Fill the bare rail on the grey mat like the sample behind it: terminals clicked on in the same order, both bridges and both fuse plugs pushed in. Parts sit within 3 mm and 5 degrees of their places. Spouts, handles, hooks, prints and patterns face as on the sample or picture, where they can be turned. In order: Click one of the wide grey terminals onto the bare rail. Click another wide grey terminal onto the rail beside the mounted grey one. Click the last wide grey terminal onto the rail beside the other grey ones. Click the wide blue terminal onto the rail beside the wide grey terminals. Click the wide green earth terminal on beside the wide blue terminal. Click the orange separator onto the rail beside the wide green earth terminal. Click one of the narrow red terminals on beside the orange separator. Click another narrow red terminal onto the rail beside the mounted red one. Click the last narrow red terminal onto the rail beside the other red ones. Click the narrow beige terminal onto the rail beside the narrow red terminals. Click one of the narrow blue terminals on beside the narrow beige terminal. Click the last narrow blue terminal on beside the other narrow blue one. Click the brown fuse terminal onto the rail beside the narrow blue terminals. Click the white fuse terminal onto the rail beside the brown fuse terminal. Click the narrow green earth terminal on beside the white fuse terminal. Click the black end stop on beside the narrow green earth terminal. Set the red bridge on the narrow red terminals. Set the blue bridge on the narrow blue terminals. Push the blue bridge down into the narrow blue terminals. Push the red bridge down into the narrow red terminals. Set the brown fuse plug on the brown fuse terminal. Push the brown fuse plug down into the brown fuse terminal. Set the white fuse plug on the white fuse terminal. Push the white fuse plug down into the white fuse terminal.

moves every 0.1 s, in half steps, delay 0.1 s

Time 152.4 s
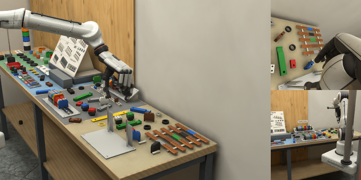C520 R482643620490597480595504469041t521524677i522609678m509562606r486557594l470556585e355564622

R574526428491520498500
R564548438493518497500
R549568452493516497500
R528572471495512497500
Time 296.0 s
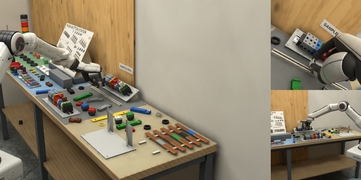C520 R446668736526595514585470544000t529576669i531610680m509562605r486557594l469555585e369581617

R463420445
R453438427500496500500
R446460414
R443482404498498500500
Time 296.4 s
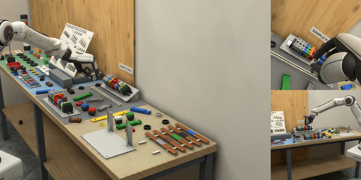C520 R436655722527595515584469545000t529576669i531610680m509562605r486557594l469555585e363566602

R445494402498498500500
R445500402498498500500
R443502402498498500500
R443502402498498500500
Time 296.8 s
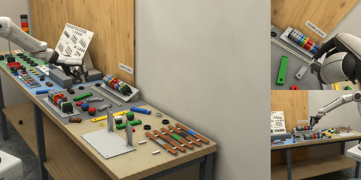C520 R424654701528595516582468547000t529576669i531610680m509562605r486557594l469555585e355557583

R445504402498498500500
R446510406498498500500
R449518411498498500500
R460532431
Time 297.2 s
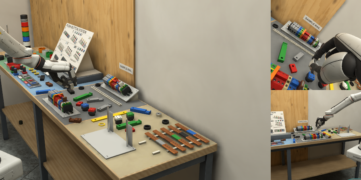C520 R412656682529594518581466548000t529576669i531610680m509562605r486557594l469555585e349552565

R473542453
R486542474
R495532489
R500518498
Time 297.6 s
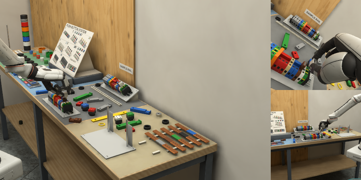C520 R408664675528594517581467548000t529576669i531610680m509562605r486557594l469555585e349552564

R502506500
hold
hold
R499500504495504505500
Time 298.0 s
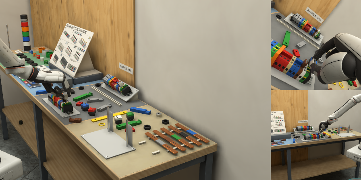C520 R408665675528595517581468548000t529576669i531610680m509562605r486557594l469555585e349552564

R496502509492510508500
R496506509494510508500
R497508505495506505500
R498508502
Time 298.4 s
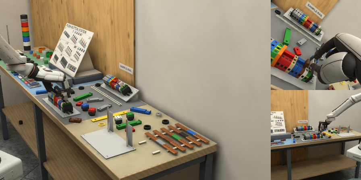C520 R407666677523597510586475545000t529576669i531610680m509562605r486557594l469555585e350553569

R500506502500500502500
R502508498
R502508498
R502510498
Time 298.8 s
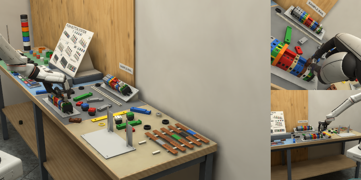C520 R407668677523597511586475545000t529576669i531610680m509562605r486557594l469555585e350553570

R502514498
hold
Rt502500499
Rt504499499
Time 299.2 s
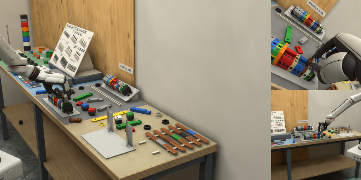C520 R407669677523597511586474545000t529577668i531611680m509562605r486557594l469555585e350553570

hold
Rt502501499i500492499
R500502498t499501500i500498500
R500496498t498501500i500502500
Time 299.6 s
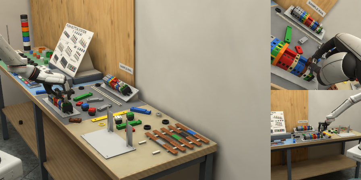C520 R407669677523597511586474545000t531574668i531610680m509562605r486557594l469555585e350553570

Rt498500500i500502500
R500494500t499499500i500502500
R500486500t500498500i501502500
R500474498t498489503i499506500
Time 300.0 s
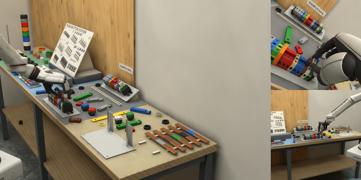C520 R407667677523597510586475545000t529573669i531613680m509562605r486557594l469555585e350553570

R500460498502498500500t495470506i495512499
R498452500502496498500t494456507i493516498
R497452503503492495500t495455505i494515498
R495456503505488493500t497469502i496508499
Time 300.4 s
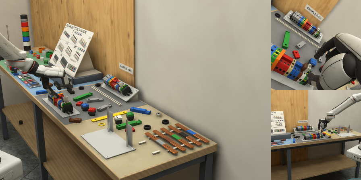C520 R407658678524596513584473547042t523532676i525629679m509562605r486557594l469555585e349552563

R495466503505490495500t498484501i497502500
R497478503503494497500t499493500i498498500
R498490500i498496500
Ri500495500
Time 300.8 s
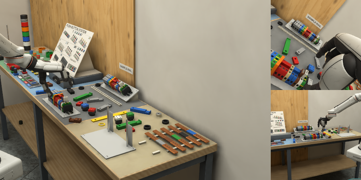C520 R406653679526595516580469551059t522515677i522630678m509562605r486557594l469555585e348552559

Ri500495500
Ri500496500
Ri500496500
Ri500496500
Ri500495500
Ri500496500
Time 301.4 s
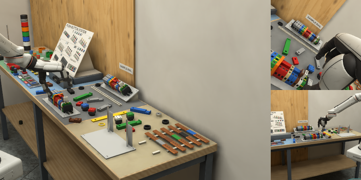C520 R406653679526595516581469551056t522515677i522622678m509562605r486557594l469555585e348552559

hold
Rt514507502i500509499m500500505
Rt554535494i503531495m498508535r500499517l501499505
Rt576569473i509558481m496561571r497522558l497505534
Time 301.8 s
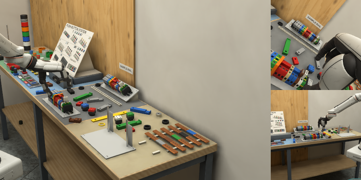C520 R406653679526595516581469551054t530518678i522624678m509561609r486557594l469555585e348552559

Rt561595448i512568466m497637546r490590573l486548561
Rt508600435i513550467m499644501r490638533l478602543
Rt481568453m500595467r493623486l477611502
Rt476534476i504509491l482571476
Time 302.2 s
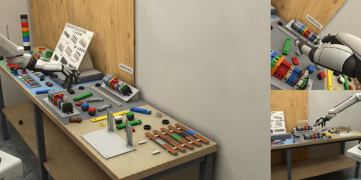C520 R406653679526595516581469551046t592638611i537700642m506710652r475685657l449648642e348552559

Rt487508496i501504496m500508492r500519484
Rt512493502r500506494
Rt524484504
Rt525484503
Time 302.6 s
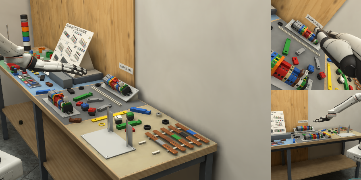C520 R406653679526595516581469551048t588642608i538703638m506718644r475705640l444673624e348552559

Rt524487493
Rt523488489
Rt521487489
Rt519485492
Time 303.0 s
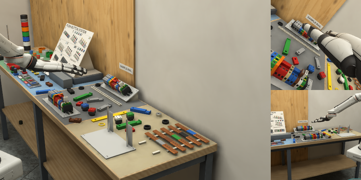C520 R406653679526595516581469551065t620625601i538704638m506718644r475705639l444673624e348552559

Rt519482493
Rt519478495
Rt518477494
Rt516477492
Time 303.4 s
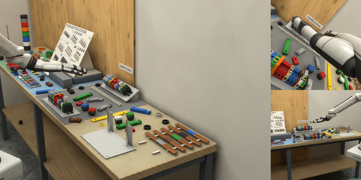C520 R406653679526595516581469551088t643602593i538704638m506718644r475705639l444673624e348552559

Rt515476491
Rt514476490
Rt512475489
R507508503502498498500t510475487
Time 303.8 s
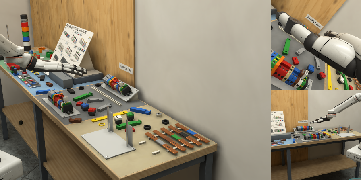C520 R406653679526595516581469551121t664569581i538704638m506718644r475705639l444673624e348552559

R512520509503496495500t508476486
R515530513505494495500t507474486
R518534514507496494500t506474485
R520536514507496494500t504474485
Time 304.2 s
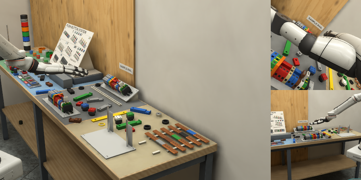C520 R408658681529594519578465552136t673541566i538704638m506718644r475705639l444673624e349552565

R518536514505494493500t501474487
R518536514505494493500t499476488
R518536514507494494500t498483492
R520534514507494494500t498488494
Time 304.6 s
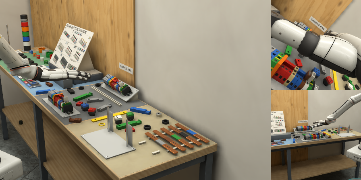C520 R413666685532592523574460554136t675510549i538704638m506718644r475705639l444673623e352554573

R520534514506494492500
R520536514505496493500
R518536514505496495500
R518534514
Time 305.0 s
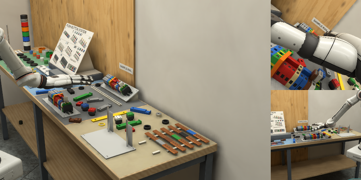C520 R417673689535589528570455556136t673501545i538704638m506718644r475705639l444673623e355556582

R518534514
R518536514502500500500
R515536513
R512538509
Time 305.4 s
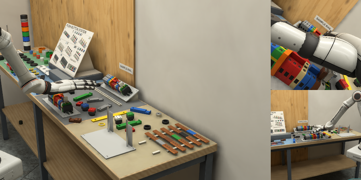C520 R421681693536589529569454556136t673501545i538704638m506718644r475705639l444673623e359560591

R510538508
R507536503
R504532499
R500524498
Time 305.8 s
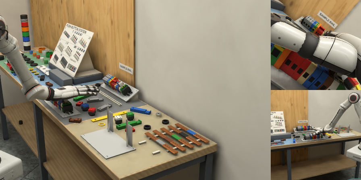C520 R422690695536589530569454556136t673501545i538704638m506718644r475705639l444673623e362564598

R500514498
R500506498502498498500
R498508498
R498512498502496498500
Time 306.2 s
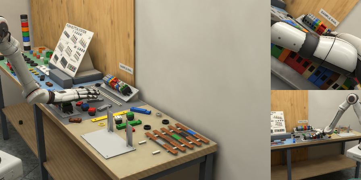C520 R422692695536588530568453556136t673501545i538704638m506718644r475705639l444673623e362565600

R498516498503496497500
R498520498
R498522498503500495500
R500522498505500493500
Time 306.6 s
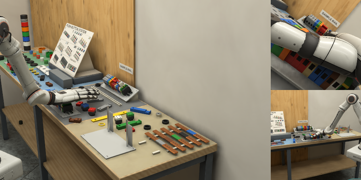C520 R422693695535588532567453557136t673501545i538704638m506718644r475705639l444673623e363566601

R499524496
hold
hold
hold
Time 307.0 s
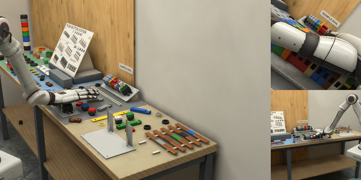C520 R422693695534588532567453557136t673501545i538704638m506718644r475705639l444673623e363566601

R501518494503500493500
R499508494501500496500
R501494496499500496500
R501474496
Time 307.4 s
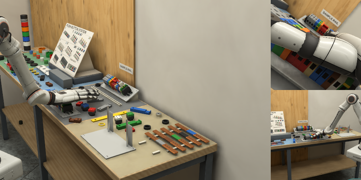C520 R422693695534589531568455558136t673501545i538704638m506718644r475705639l444673623e362565599

R500452498501500496500
R493440495
R481424488
R468412478
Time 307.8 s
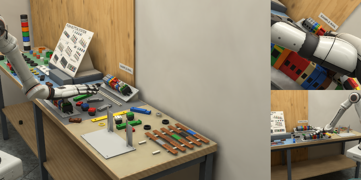C520 R421683694535589530567454558136t673501545i538704638m506718644r475705639l444673623e358559590

R457408473498504502500
R447410467494508508500
R445412465492510510500
R443412466492510510500
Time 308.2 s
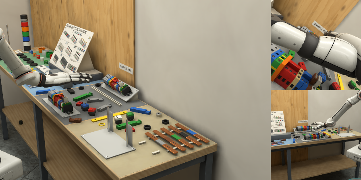C520 R411664688534590527571456556136t673501545i538704638m506718644r475705639l444673623e350553570

R443416468490510510500
R448422469491508512500
R455434473492506510500
R464446477494506508500
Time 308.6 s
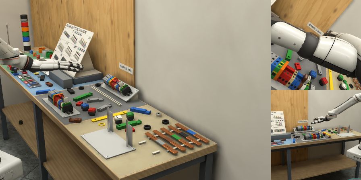C520 R400647681529593521577464552136t673501545i538704638m506718644r475705639l444673623e347552554

R474460485494504508500
R483472489495504505500
R492486494
hold
